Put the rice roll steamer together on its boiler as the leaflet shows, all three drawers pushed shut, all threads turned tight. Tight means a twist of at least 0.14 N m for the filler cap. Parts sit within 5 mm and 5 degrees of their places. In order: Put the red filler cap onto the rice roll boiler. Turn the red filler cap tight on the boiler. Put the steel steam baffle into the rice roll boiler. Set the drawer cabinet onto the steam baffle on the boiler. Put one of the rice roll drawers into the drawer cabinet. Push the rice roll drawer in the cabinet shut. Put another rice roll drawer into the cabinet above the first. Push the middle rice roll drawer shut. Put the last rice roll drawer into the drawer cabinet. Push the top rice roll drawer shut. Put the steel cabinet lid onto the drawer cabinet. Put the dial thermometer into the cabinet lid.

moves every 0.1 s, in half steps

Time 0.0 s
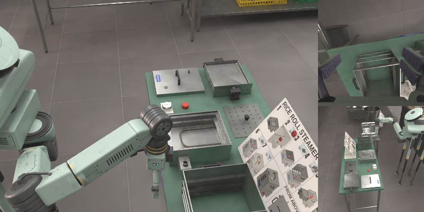C541 R495721418500600500507500600120e418683377

hold
B501502500
B504506500
B509512501
B514518501
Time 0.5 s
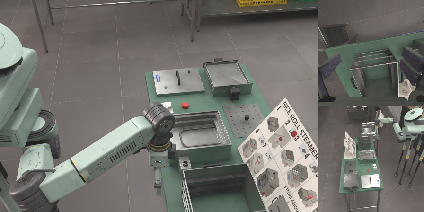C541 R498720422500600500507500600120e420683380

B518523501
B521528501
B524532501
B526535502
B528538502
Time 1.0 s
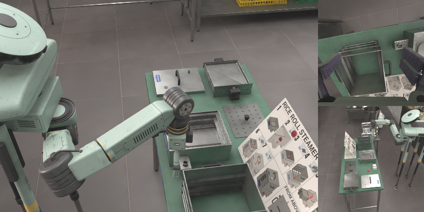C541 R510721437500600500506500600120e434683395

B530539502
B531541502
B530541502
B530541501
B529538501
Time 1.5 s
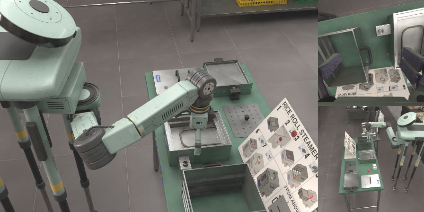C541 R530721461500600500506500600120e452683417

B527535502
B524532502
B521528501
B518524501
B514518501
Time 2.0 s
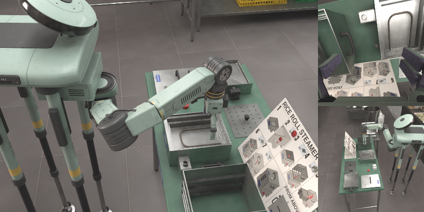C541 R544721478500600500505500600120e467683434

B510513501
B505507500
hold
hold
hold
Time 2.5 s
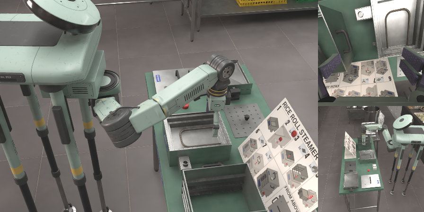C541 R545721480500600500505500600120e469683437

hold
hold
hold
R496504514
R494510534
R489520561
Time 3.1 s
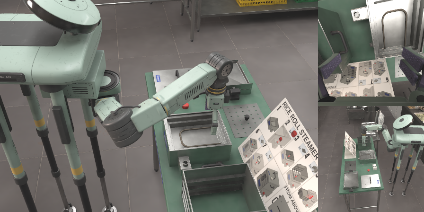C541 R545722485500600500505500600120e470683438

R484528583500502500460
R481534594500502500460e539506513
R480536602500502500460e553518514
R480536604502504500460
R480536600502504500460e560514525
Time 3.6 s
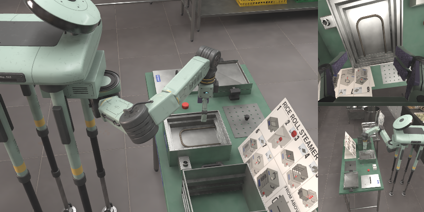C541 R540732512500600499508501600095e482684442

R478538602502502500460e569522530
R480538602502502500460e568512540
R480538602502502500468e573516549
R480538604502502500500e578526555
R480540602502504500500e571516563
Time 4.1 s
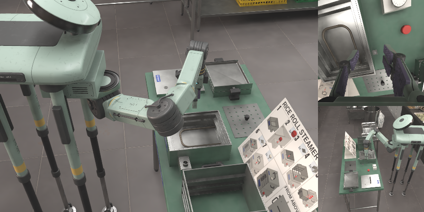C541 R534743541500600500510500599050e502689454

R480542600e566508570
R481544598500502498500e572532575
R481548596502502500500e566536576
R484554591502504500500e552522574
R485554579e542518571
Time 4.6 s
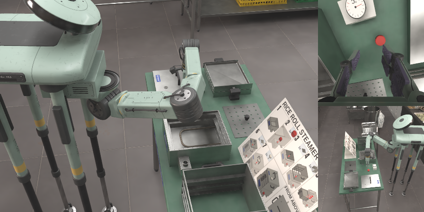C541 R529756567500600499514501599050e520695475

R490548553e527516545
R497534524e512512519
R499516506
hold
hold
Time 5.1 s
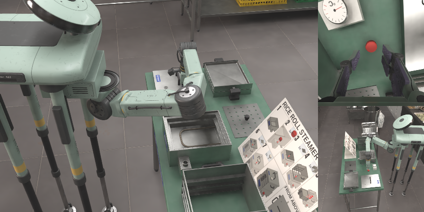C541 R528762572500600500514500599050e524697482

hold
hold
R500512500
R500524500
R500538500
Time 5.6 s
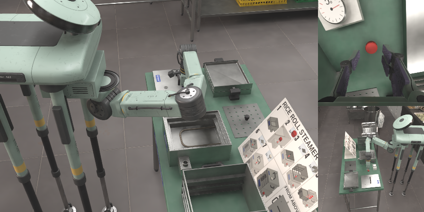C541 R528765572500600500514500599050e524699482

R500546502
R500544502
R500536500
R500526500
R500514500
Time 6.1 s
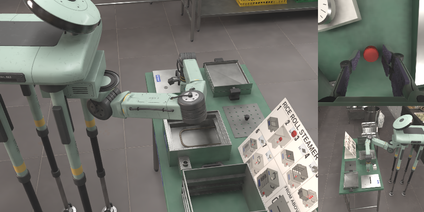C541 R528776572500600500513500599050e526703483

R500506500
hold
hold
R500500500500500500460
R500500500500500500460
R500500500500500500460
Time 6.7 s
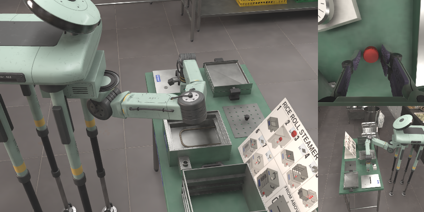C541 R528776572500600500513500599042e526704483

R500500500500500500460
R500500500500500500466
hold
hold
hold
